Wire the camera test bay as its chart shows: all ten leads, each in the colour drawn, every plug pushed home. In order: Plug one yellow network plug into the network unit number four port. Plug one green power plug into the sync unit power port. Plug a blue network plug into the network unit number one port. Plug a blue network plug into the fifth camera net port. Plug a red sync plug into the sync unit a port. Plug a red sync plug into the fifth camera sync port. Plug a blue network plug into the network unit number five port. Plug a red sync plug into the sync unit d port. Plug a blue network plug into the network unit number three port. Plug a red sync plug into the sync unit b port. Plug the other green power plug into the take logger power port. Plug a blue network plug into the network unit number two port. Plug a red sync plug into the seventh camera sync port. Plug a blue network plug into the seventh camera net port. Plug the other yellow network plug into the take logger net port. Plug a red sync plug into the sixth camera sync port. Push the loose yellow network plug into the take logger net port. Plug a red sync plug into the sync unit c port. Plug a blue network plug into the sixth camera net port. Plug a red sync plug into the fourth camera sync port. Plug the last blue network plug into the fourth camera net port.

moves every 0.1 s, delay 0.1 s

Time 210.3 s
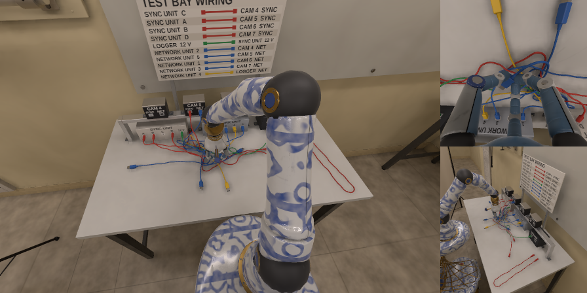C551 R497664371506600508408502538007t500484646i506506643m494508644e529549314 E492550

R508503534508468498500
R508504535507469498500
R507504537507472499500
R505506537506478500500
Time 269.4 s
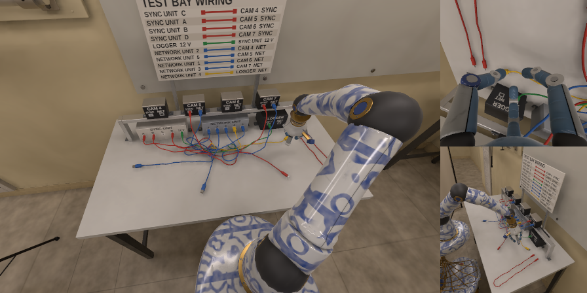C551 R583657387519595523403515520033t500476646i522512647m479512647e565551305 E492550

R494498467497532503500
R494498470498532503500
R494498473498533503500
R494499475499533504500e492495495
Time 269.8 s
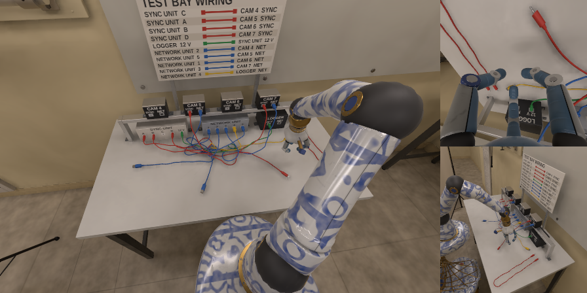C551 R581656375523596513418512556032t500476646i521512647m479512647e559547302 E492550

R494499478499532504500
R495500480500532503500
R494500483500532503500
R494501485500532503500
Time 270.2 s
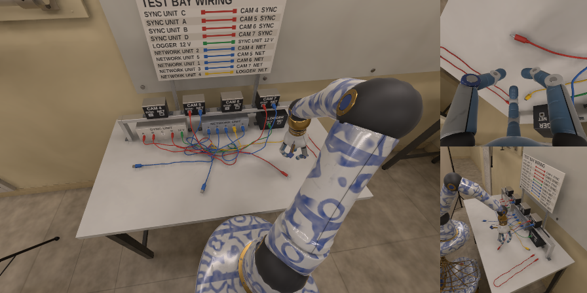C551 R578656365522597502451509587032t500476646i521512647m479512647e555545301 E492550

R494501488501532503500
R493501491501532503500
R493501494501532502500
R493502497502532502500
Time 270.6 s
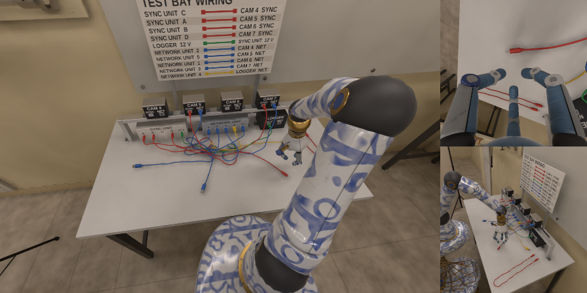C551 R575656359517598494501506600032t500476646i521512647m479512647e552544301 E492550

R493505500502530502500
R494510502502526501500
R496514503502520501500
R497517502501514501500
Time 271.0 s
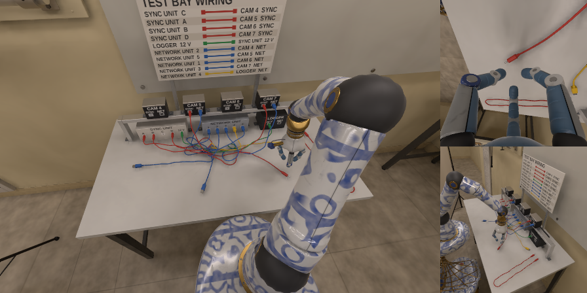C551 R572659360512599491541503591032t500476646i521512647m479512647e551546305 E492550

R499516501501508500500
R500514500e506505506
R500508499500500500500
hold
